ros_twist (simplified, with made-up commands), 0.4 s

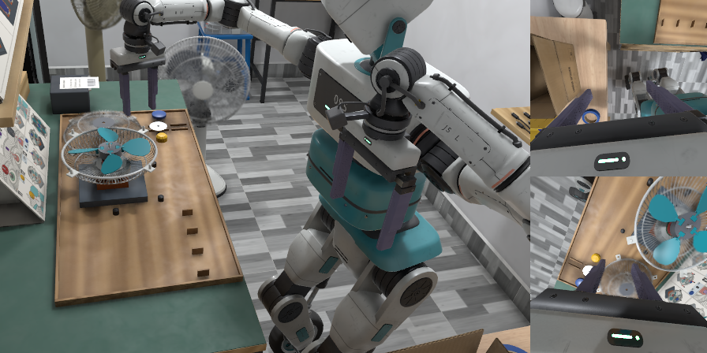R 451 -449 152, 0 0 -100, 98 19 0, 62. L 281 279 307, 0 0 -100, 0 -100 0, 128. Base. Camera 788 803 865, -42 -70 -58, -89 45 10

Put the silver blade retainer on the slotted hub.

right_twist: {linear: {x: -0.138, y: -0.174, z: -0.071}, angular: {x: 0.01, y: 0.00, z: 0.49}}
right_gripper: {position: 0.062}
left_twist: {linear: {x: 0.000, y: 0.000, z: 0.000}, angular: {x: 0.00, y: 0.00, z: 0.00}}
left_gripper: {position: 0.128}
cmd_vel: {linear: {x: 0.000, y: 0.000}, angular: {z: 0.000}}
